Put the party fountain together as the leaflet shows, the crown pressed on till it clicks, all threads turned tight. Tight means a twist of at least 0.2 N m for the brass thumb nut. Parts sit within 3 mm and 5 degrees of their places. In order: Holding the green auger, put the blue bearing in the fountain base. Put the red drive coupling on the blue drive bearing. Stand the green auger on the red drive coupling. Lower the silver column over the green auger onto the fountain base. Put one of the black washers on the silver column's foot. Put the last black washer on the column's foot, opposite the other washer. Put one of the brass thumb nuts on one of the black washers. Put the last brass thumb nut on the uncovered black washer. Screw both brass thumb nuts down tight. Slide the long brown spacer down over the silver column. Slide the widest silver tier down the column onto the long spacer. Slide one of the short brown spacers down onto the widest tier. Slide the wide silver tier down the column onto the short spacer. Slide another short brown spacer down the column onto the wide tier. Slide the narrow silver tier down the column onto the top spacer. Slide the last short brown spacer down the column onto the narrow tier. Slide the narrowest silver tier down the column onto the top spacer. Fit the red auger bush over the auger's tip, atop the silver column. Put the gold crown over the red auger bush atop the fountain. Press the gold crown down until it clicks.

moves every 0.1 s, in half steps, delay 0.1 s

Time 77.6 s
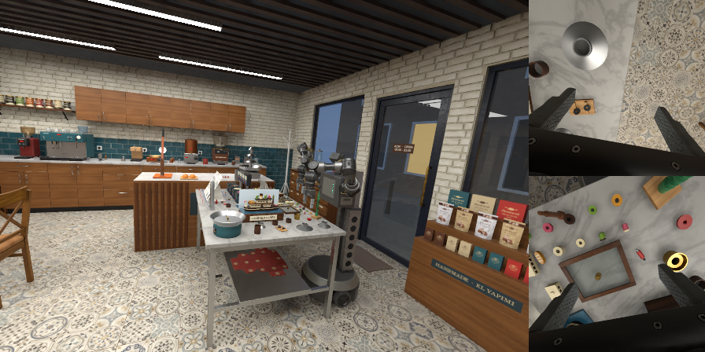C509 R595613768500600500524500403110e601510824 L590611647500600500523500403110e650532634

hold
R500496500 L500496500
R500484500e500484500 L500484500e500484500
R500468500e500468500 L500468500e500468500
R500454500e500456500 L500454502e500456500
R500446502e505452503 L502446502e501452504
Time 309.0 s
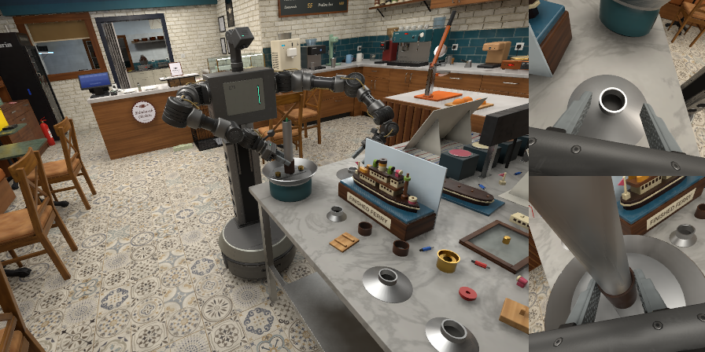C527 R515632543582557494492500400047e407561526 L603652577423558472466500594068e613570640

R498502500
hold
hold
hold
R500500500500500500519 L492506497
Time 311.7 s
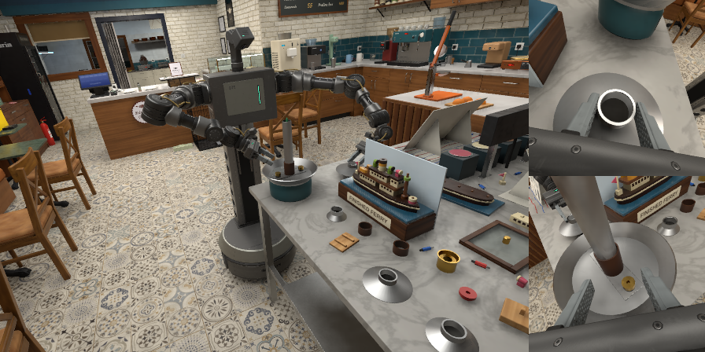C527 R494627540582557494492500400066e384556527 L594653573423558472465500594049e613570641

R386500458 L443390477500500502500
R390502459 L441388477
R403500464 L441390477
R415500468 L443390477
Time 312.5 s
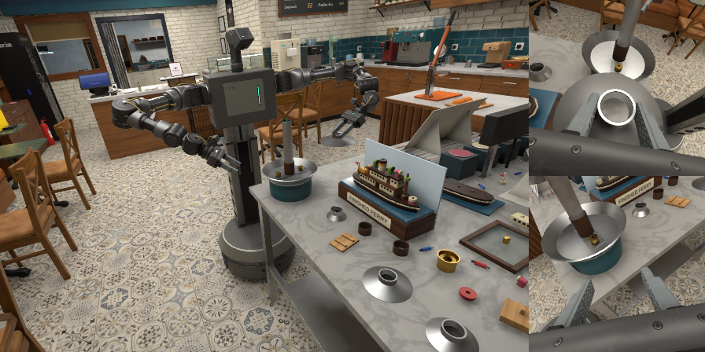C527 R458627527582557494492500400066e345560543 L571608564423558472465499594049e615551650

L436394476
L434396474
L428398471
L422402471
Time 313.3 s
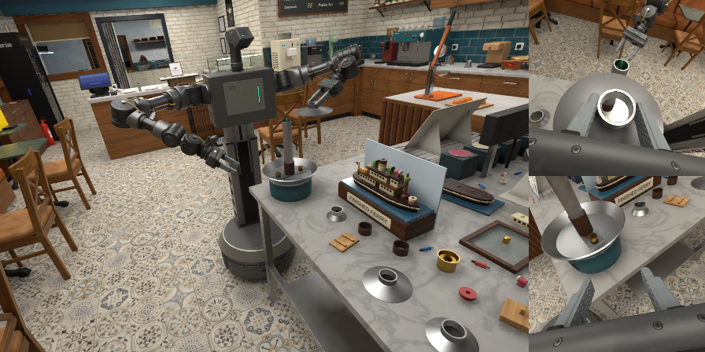C527 R457627526582557494492500400066e345560544 L541569553424558472465499594049e609535638

L392496461
L405506465
L432510474
L458508485
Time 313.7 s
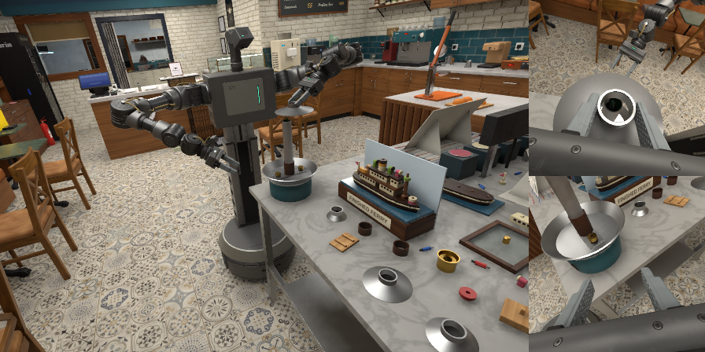C527 R457627526582557494492500400066e345560544 L519567545424558472465499594049e602532624

L481514494
L494524501
R500498500 L502532502
L502534500
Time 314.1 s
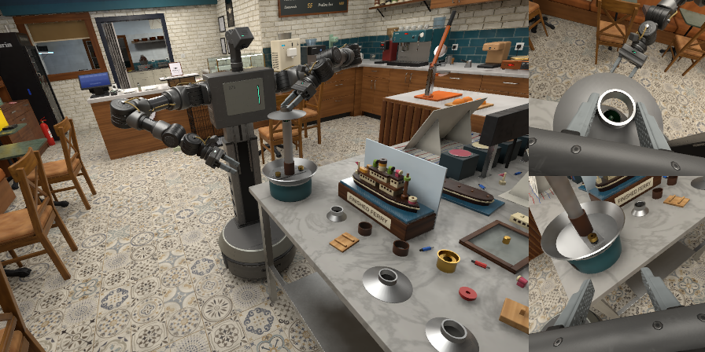C527 R457627526582557494492500400066e345560544 L513570543424558471465500593049e600533619

L500532500
L500526500
L500514502
L500504502
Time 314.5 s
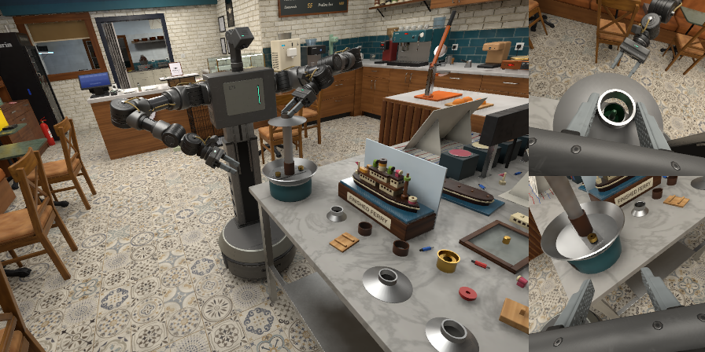C527 R457627526582557494492500400066e345560544 L513577543424558471465499593049e601537619

hold
hold
L498506500
L496514500
L496522502
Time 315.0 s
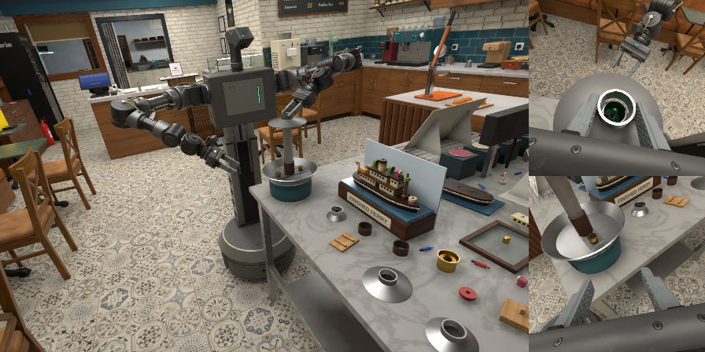C527 R457627526582557494492500400066e345560544 L513578543424558471464499593049e601537619

L498530502e500510496
L500550502e501516496
L500568500e503532492
L500586500
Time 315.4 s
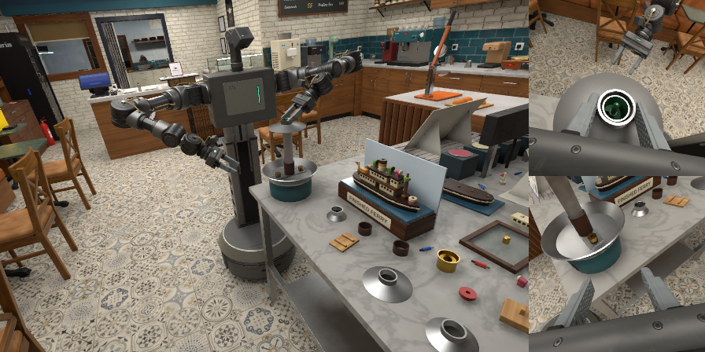C527 R457627526582557494492500400066e345560544 L513584543424558471465500594049e601540618

L500596502
L502602502
L502602502
L500598502
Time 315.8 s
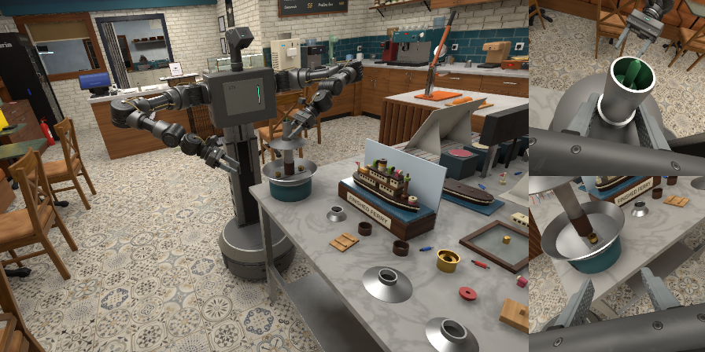C527 R457627526582557494492500400066e345560544 L513604543423558471465499594049e602551615

L500592502
L500572500e495532489
L500550502e495520493
L500528500e497514494
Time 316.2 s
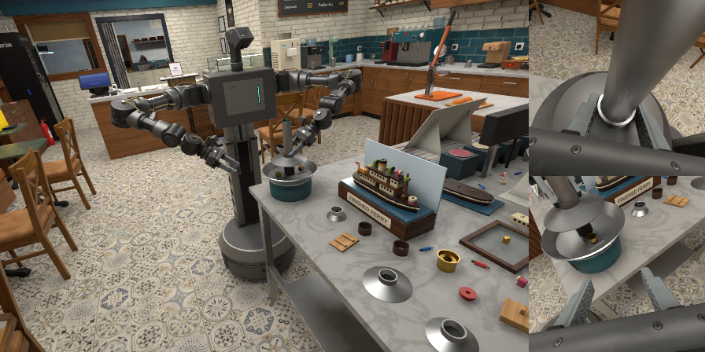C527 R457627526582557494492500400066e345560544 L513622543423558471465499594049e601561613

L500520500e498512496
Le500508496
L500502502
hold
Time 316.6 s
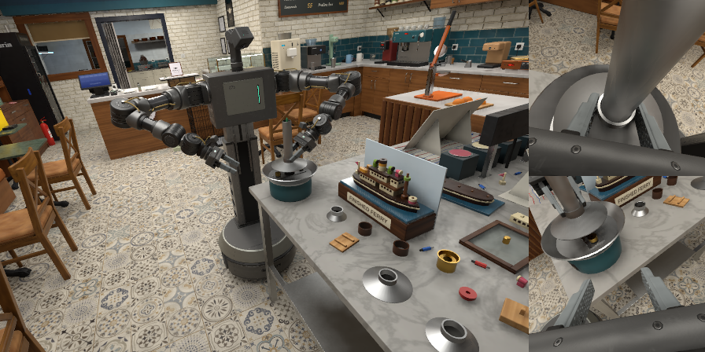C527 R457627526582557494492500400066e345560544 L513627543423557471464500593049e600563612

L500502502502500500500
hold
L500502500502500500519
hold
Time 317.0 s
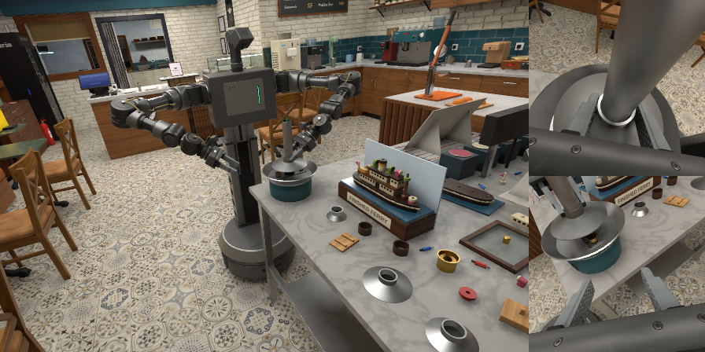C527 R457627526582557494492500400066e345560544 L513627543423558471464499593049e600564612

hold
hold
hold
hold
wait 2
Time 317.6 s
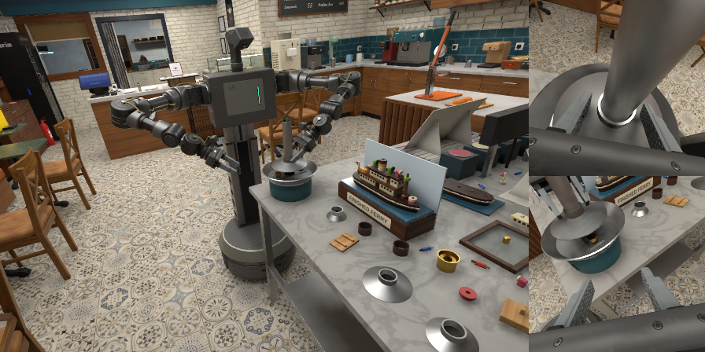C527 R457627526582557494492500400066e345560544 L513627543424558472464499593068e600564612

L506494503
L519486510
L538478515
L553472520
L569478522500494500497
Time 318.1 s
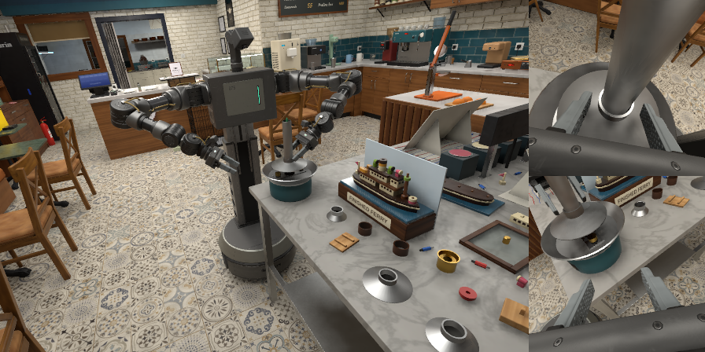C527 R457627526582557494492500400066e345560544 L516625544424558472464499593068e602562615

L584494524500486500497
L600512528500478500500
L613522530500474500500
L621528531500470500500e532510597
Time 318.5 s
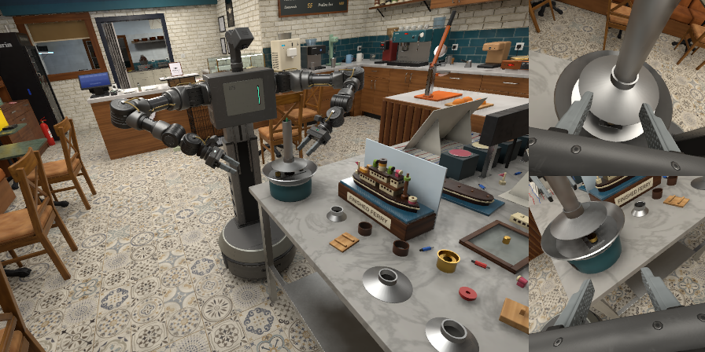C527 R457627526582557494492500400066e345560544 L533623549426558465456499590065e610561629

L623530529500468500500e526510594
L621528529500468500500e519510590
L623528531500468500500e515510587
L623526531500470498500
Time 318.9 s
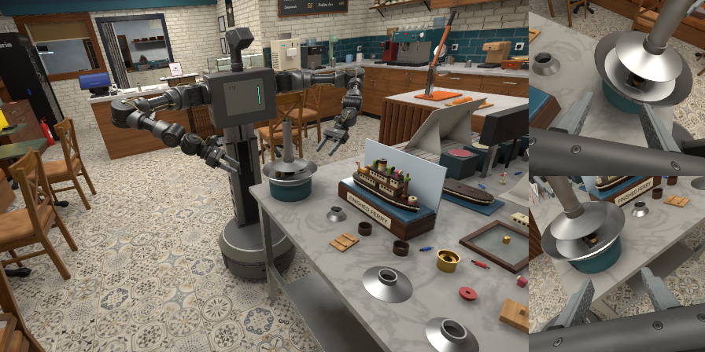C527 R457627526582557494492500400066e345560544 L558629555436558450438499578065e615563649

L623530531500470498500
L625528531498468500500
R500500500 L625530533500468500500
L625528533500468500500
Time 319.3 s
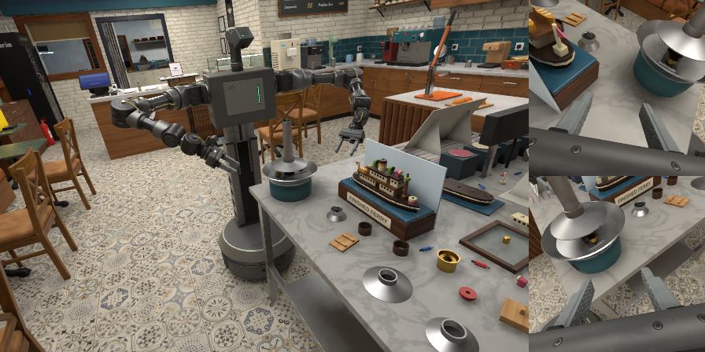C527 R457627526582557494492500400066e345560544 L583634561448558437422499563065e617566664

L625528531500468500500
L625528533500468500500
L625528533500468498500
L627530533500466498500
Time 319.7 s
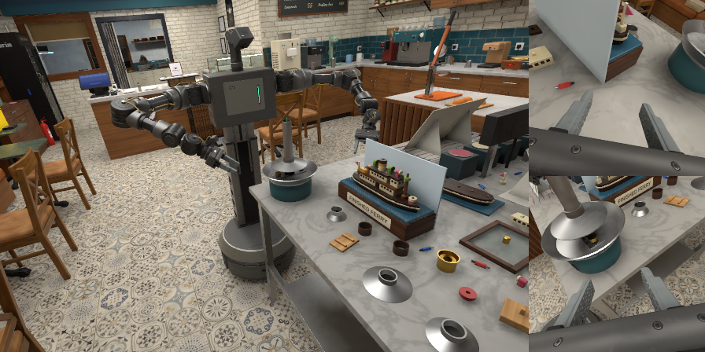C527 R457627526582557494492500400066e345560544 L609640568463557427410499544065e616568673

L625530533500468498500
L625530535500468500500e498510502
L625530535498468500500e499512492
L619530532500470498500
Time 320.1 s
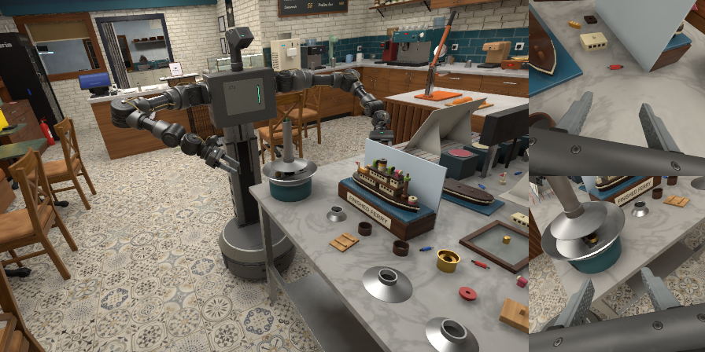C527 R457627526582557494492500400066e345560544 L635646575481558421403499523065e616570675

L608530529500472498500
L588524523500476498500
L561518519500484500500
L533508508500490500500
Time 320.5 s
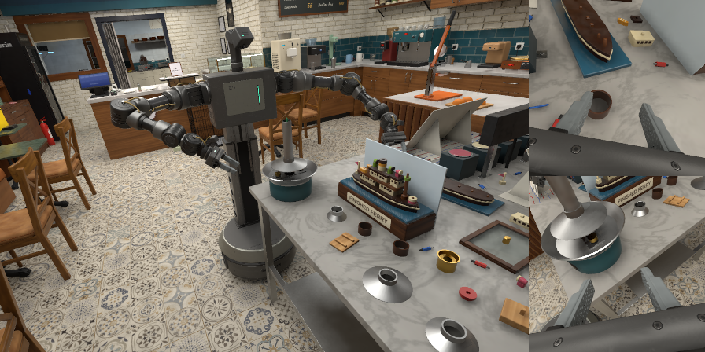C527 R457627526582557494492500400066e345560544 L657652581497557418400500504065e616574672

hold
L502500500
hold
hold
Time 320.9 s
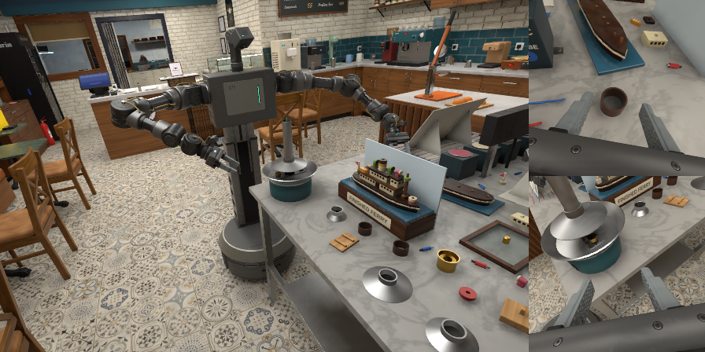C527 R457627526582557494492500400066e345560544 L661653582500557418400500499065e616576671

L501508490
L500518480
L500530468
L501536464
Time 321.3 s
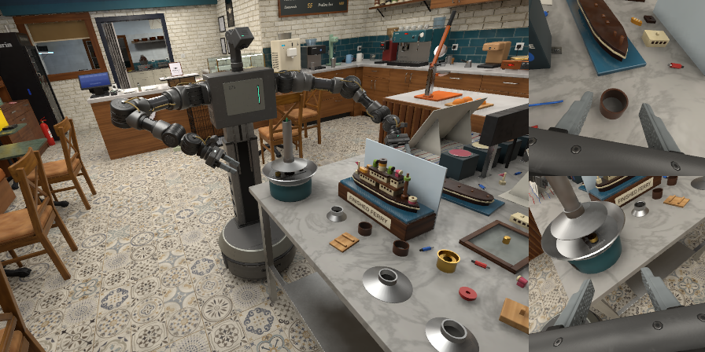C527 R457627526582557494492500400066e345560544 L661656580500557418400500500065e615578668

L500538470
L500536482
L501530492
L500524496
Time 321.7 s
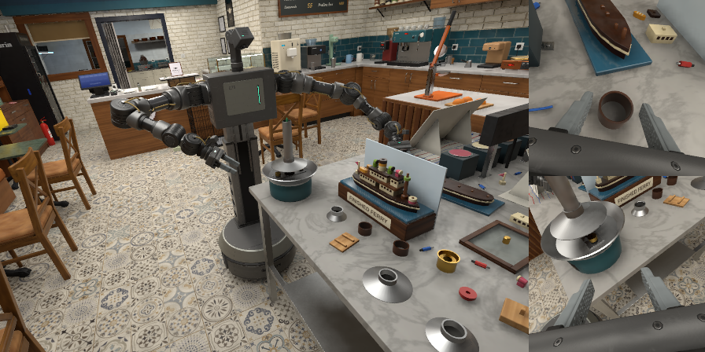C527 R457627526582557494492500400066e345560544 L662663574500557418400500500065e614585660

L500514498
hold
hold
L500498502500500500477
hold
